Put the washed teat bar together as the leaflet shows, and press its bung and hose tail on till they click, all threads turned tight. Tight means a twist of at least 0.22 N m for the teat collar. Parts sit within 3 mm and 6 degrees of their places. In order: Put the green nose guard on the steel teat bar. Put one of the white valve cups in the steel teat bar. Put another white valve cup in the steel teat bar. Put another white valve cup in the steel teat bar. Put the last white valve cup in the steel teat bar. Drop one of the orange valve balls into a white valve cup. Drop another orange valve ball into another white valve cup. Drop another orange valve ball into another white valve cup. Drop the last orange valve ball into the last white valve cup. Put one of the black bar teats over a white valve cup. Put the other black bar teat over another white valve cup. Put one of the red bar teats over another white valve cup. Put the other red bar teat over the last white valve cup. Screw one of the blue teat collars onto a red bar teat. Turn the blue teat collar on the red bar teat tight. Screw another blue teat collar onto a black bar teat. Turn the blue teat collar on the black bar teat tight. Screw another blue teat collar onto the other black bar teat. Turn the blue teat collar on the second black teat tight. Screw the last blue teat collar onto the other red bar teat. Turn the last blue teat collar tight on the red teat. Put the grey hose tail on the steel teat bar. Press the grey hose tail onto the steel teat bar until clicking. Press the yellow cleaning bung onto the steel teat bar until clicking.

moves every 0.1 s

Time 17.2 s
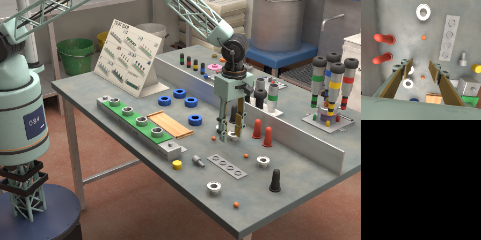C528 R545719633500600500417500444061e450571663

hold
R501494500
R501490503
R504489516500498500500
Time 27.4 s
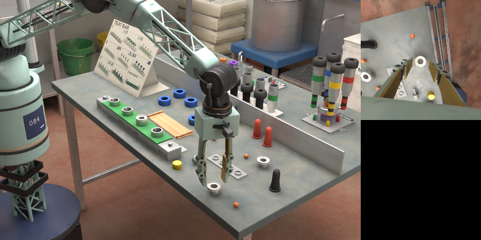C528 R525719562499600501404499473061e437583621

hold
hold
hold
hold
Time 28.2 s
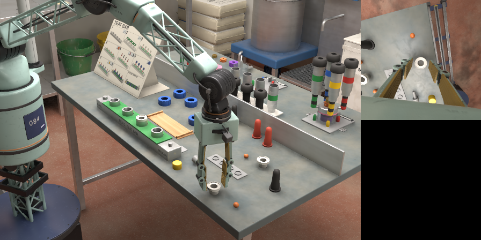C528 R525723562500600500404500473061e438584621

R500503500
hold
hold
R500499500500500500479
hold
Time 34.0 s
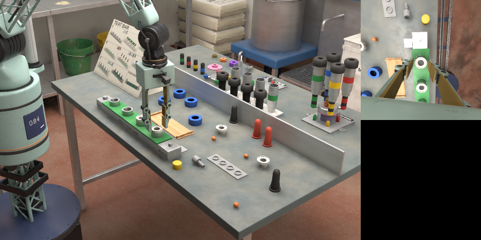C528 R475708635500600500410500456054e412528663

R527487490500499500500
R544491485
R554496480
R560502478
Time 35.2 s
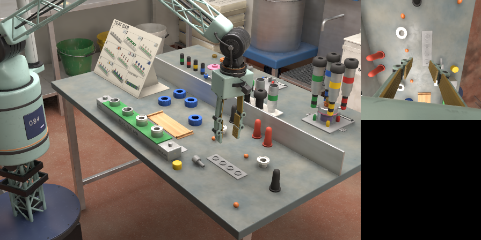C528 R543708611497600501411498454061e447572651

R552508481
R545509484
R539511487
R534512488499499497500
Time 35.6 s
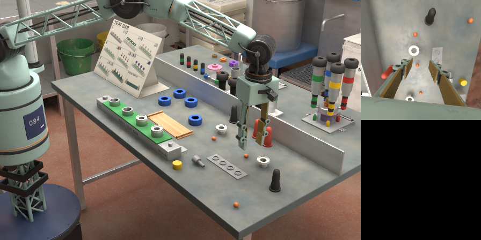C528 R562711604498600501411498454061e458598647

R529513490
R521518493
R512520496
R506515498
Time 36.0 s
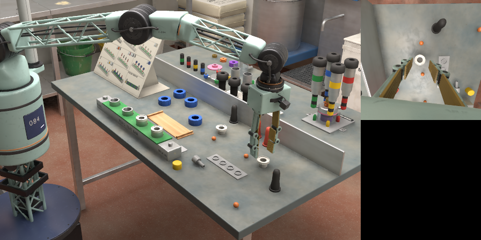C528 R571717601499600501412499453061e463618645

R503508499
hold
hold
hold
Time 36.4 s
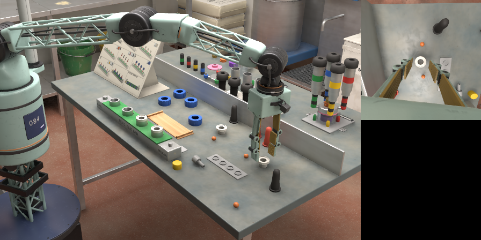C528 R571719601500600500412500453061e463618645

hold
R500505500
R500511501
R500512501
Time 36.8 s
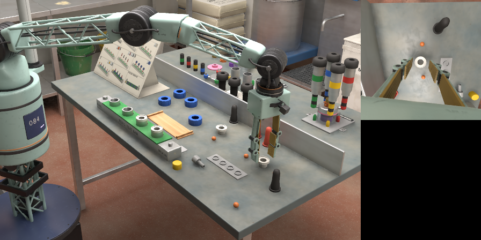C528 R571722601500600500412500453061e463619645

R500509500
R500504500
hold
hold
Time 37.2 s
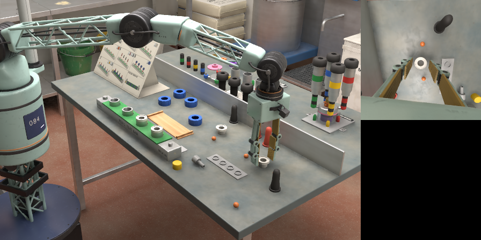C528 R571724601500600500412500453061e464620645

R500500500500500500479
hold
hold
hold
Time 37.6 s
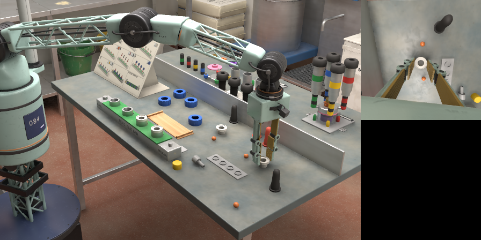C528 R571724601500600500412500453044e464620645

hold
hold
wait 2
R500494500
R498488501
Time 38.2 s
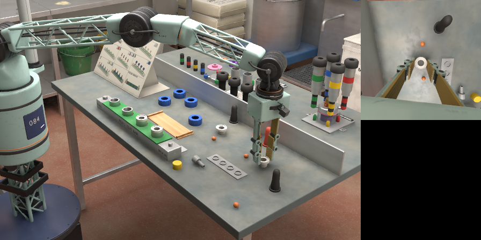C528 R571723601500600500412500453044e464619645

R491481506
R482477511
R475475515
R469480519500499500500
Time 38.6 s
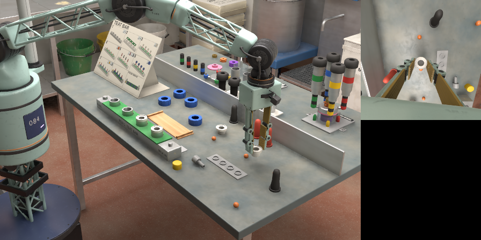C528 R563714606501600499412501453044e458598648

R464486522
R460488524
R455489528501499502500
R450491531501498503500
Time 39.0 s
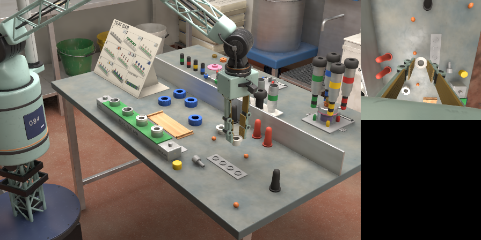C528 R545709617503600499413502452044e447571654

R446491534
R444492535501499503500
R443492535501498503500
R443492535502498503500
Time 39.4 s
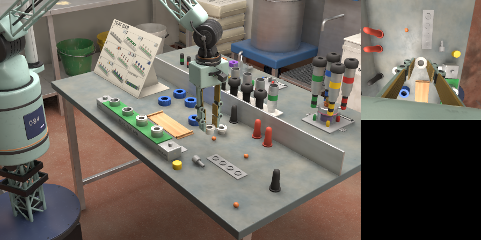C528 R521706632503600498414502449044e434549663

R443493535502498504500
R443493535502498504500
R444493535501498503500
R443492535501498503500
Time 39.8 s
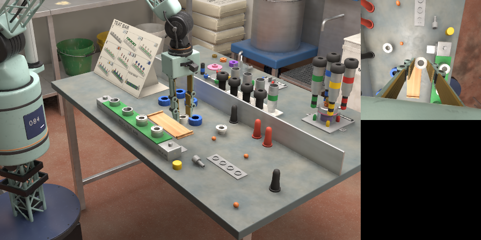C528 R496702647503600498415502447044e420532671

R443492535502497503500
R444493535502497504500
R444493535502497504500
R443493536501497503500
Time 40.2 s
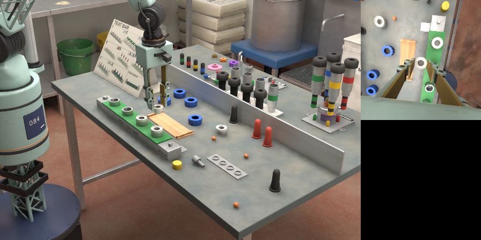C528 R472699662502600499418501443044e406519680

R444494535501496503500
R445496535501496503500
R448501532502496503500
R454506529502496503500
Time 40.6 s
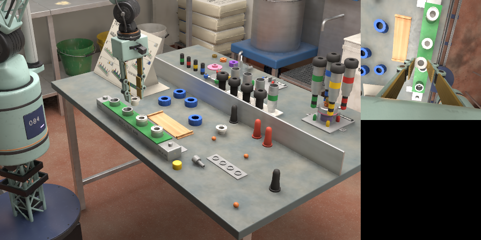C528 R448698676503600498421501438044e393510688

R471513518
R487518509
R497516502
R501509500
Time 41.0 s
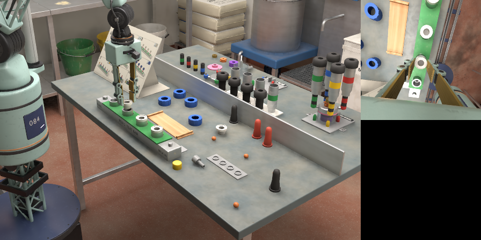C528 R442704680500600500422500437044e395511689

R501503500
hold
hold
hold
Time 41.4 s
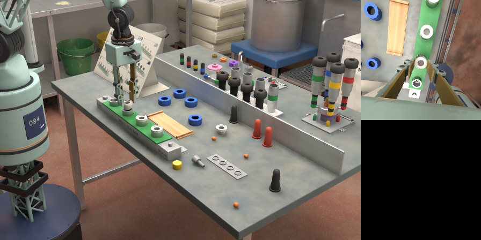C528 R442705680500600500422500437044e396512689

R500502500
R500504500
R500505500
R500505500
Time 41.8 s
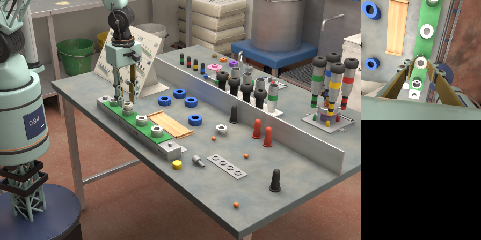C528 R442706680500600500422500437044e398513689

R500505500
R501505500
R501505500
R500506500
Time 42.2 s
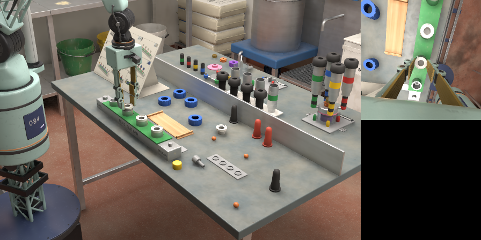C528 R442709680500600500422500437044e400514688

R500506500
R500506500
R500504500
hold
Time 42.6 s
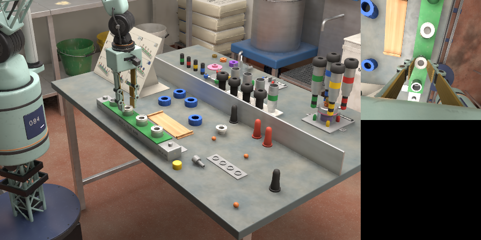C528 R442711680500600500422500437044e402515688

hold
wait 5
R500500500500500500510
hold
hold
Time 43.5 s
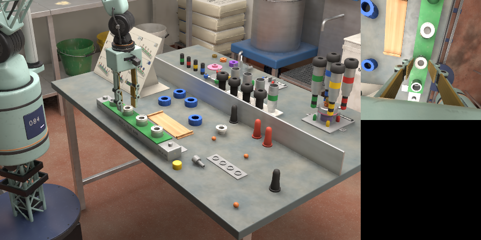C528 R442711680500600500422500437054e402515688

hold
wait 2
R500494499
R503489499500500500507
R517486497
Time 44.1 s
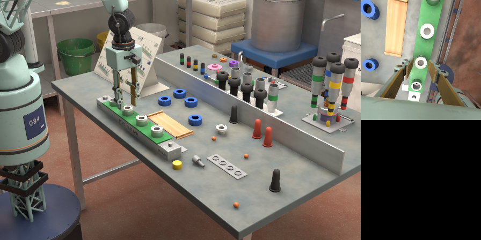C528 R443708680500600500422500437054e400514688

R534488493
R551492489
R561497487
R567503487
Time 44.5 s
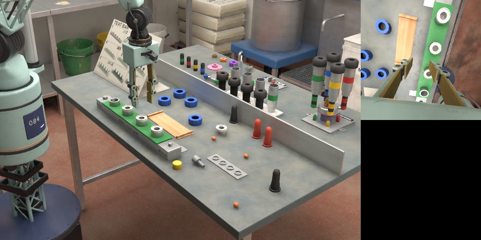C528 R463704676499600500422499437061e405518687

R567505486
R568506486
R567506486
R567506487
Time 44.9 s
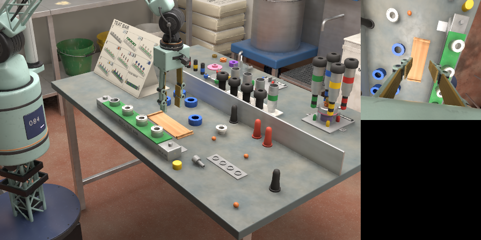C528 R491706670497600500422498437061e421530684

R567507487
R567508486
R566509486
R564512487
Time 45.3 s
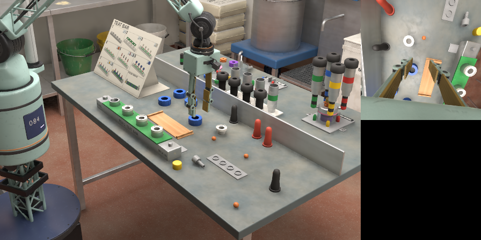C528 R519709664497600501422498437061e436545681

R559516488
R542521492
R524522496
R510517499
